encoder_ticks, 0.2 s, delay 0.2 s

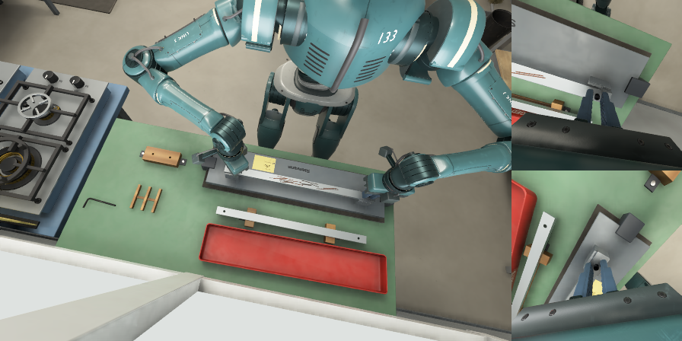R joints 51 60 -61 127 -109 96 108, 347 -233 97, 0 0 -100, -72 -70 0, 15. L joints 66 55 -79 126 -107 90 -106, 352 198 96, 1 -1 -100, -9 100 -1, 15. Torso joints 426. Base. Camera 599 -155 770, -36 -1 -93, -17 98 6
2624,2726,1349,3496,810,3141,3273,15,2796,2678,1152,3486,835,3076,847,15,426,0,0,2048

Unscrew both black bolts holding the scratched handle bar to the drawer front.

2597,2720,1381,3498,801,3155,3591,0,2812,2680,1135,3485,841,3067,527,0,426,0,0,2048
